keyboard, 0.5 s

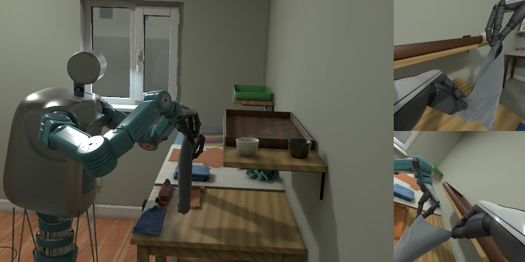R -3 359 1646, 29 91 30, 63 -42 65, 0, tips 13 42 126, 20 50 126, 4 47 126. L -3 472 1790, -12 81 -58, -93 11 35, 0, tips 14 -38 125, 21 -50 126, 3 -46 125. Base. Camera 710, 1 21 98, 100 -4 0

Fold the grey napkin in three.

R> a1 f16 s18 k1 e12 j3 L> d3 r17 i10 q3 l7
